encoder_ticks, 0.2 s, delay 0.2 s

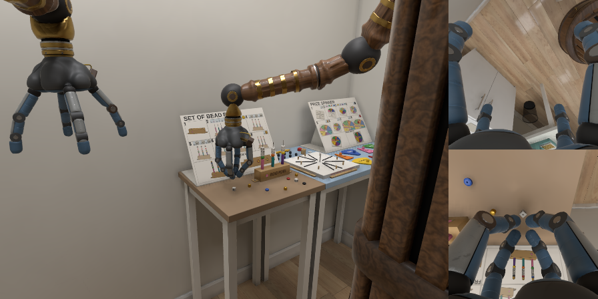R joints 11 35 -84 72 36 -78 13, 545 101 873, 0 0 -100, 64 77 0, 20, tips 0 -20 179, 19 0 179, 0 20 179, -20 0 179. L joints 107 61 -106 114 57 -89 117, 420 572 1091, 0 0 -100, 26 -97 0, 195, tips 0 110 179, 110 0 179, 0 -110 179, -110 0 179. Torso joints 658. Base. Camera -261 470 1225, 89 -37 -28, -39 -92 -2
2170,2446,1096,2864,2453,1157,2199,20,0,-20,179,19,0,179,0,20,179,-20,0,179,3264,2742,838,3350,2695,1039,3384,195,0,110,179,110,0,179,0,-110,179,-110,0,179,658,0,0,2048

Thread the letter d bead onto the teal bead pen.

2149,2439,1105,2818,2451,1193,2188,20,0,-20,179,20,0,179,0,20,179,-20,0,179,3264,2741,838,3349,2695,1040,3383,195,0,110,179,110,0,179,0,-110,179,-110,0,179,658,0,0,2048
